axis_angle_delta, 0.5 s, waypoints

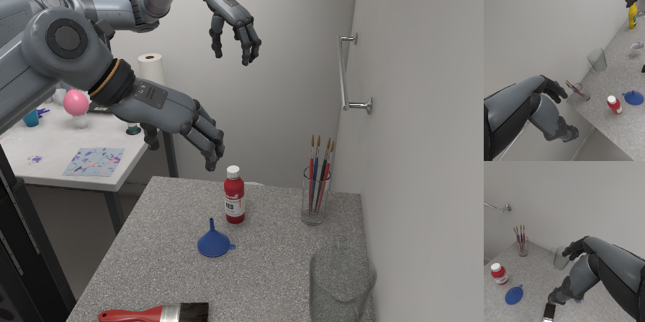R 545 -176 392, -1 31 -95, 100 0 0, 82, tips 17 0 124, 28 97 125, 6 100 125, -17 98 121. L 549 216 396, 0 0 -100, -93 38 0, 64, tips 17 -7 124, 27 -87 125, 6 -87 125, -13 -40 67. Camera 731 -657 711, -16 81 -57, 98 17 -3

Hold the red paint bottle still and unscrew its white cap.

right position: -5.6 0.6 -8.1; rotation: 1.00 0.01 0.01 29.7; gripper: 8.6; thumb: 0.0 -0.3 -0.1; index: 0.0 0.1 0.0; middle: 0.0 -0.1 0.0; ring: 0.0 0.0 0.0
left position: 0.6 -6.9 -5.7; rotation: -0.01 0.00 -1.00 34.8; gripper: 6.0; thumb: 0.0 -0.2 0.0; index: 0.0 0.2 0.0; middle: 0.0 0.2 0.0; ring: 0.0 0.0 -0.1
